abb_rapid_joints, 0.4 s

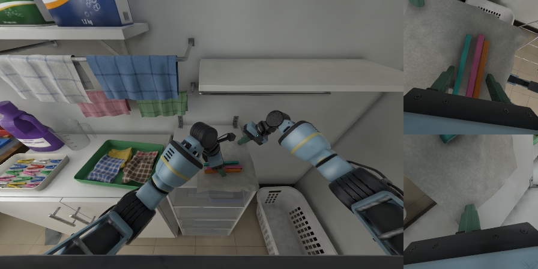R joints 74 30 -50 63 83 -72 36, 632 -198 896, 18 55 -82, 26 78 58, 0. L joints 59 -7 -39 83 36 -99 146, 485 -84 904, 4 -38 -93, -99 -10 0, 70. Torso joints 472. Base. Head 0 43. Camera 152 0 1397, 73 0 -68, 0 -100 0
T_ROB_R: MoveAbsJ [74.4,30.3,-50.4,62.9,83.1,-71.8,36.2], vmax, fine, tool0;
T_ROB_R: g_MoveTo 0.0;
T_ROB_L: MoveAbsJ [58.6,-7.1,-39.4,82.6,36.3,-99.3,146.4], vmax, fine, tool0;
T_ROB_L: g_MoveTo 70.1;
Set_torso [471.6];
Set_base [0.0,0.0,0.0];
Set_head [0.0,42.9];

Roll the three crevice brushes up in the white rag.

T_ROB_R: MoveAbsJ [74.4,30.2,-50.5,62.7,83.0,-71.8,36.1], vmax, fine, tool0;
T_ROB_L: MoveAbsJ [58.3,-7.0,-39.5,82.2,36.1,-98.7,146.1], vmax, fine, tool0;
Set_base [0.0,0.1,0.0];
Set_head [-0.1,42.9];
